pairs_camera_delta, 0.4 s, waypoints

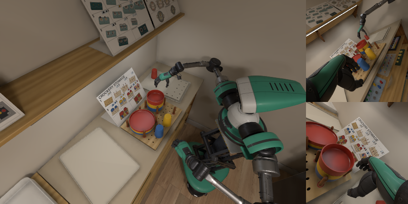R 73 -137 1232, -17 65 74, -98 -2 -20, 77, tips 15 1 125, 21 93 126, 4 93 125, -13 93 121, -27 94 107. L 159 273 844, -17 34 92, 32 90 -28, 31, tips 15 -24 125, 21 -70 125, 3 -70 125, -13 -71 122, -28 -72 110. Base. Camera 1895, 4 -65 -75

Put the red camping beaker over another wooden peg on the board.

R: position x=-23 y=-100 z=+112 rotation rx=-0.7 ry=+11.9 rz=+13.7 grip=+1 thumb thumb_x=+0 thumb_y=-1 thumb_z=+0 index index_x=+0 index_y=+1 index_z=+0 middle middle_x=+0 middle_y=+0 middle_z=+0 ring ring_x=+0 ring_y=+0 ring_z=+0 little little_x=+0 little_y=+0 little_z=+0 | L: position x=+0 y=+0 z=+0 grip=+1 index index_x=+0 index_y=+0 index_z=+0 middle middle_x=+0 middle_y=+0 middle_z=+0 ring ring_x=+0 ring_y=+0 ring_z=+0 little little_x=+0 little_y=+0 little_z=+0
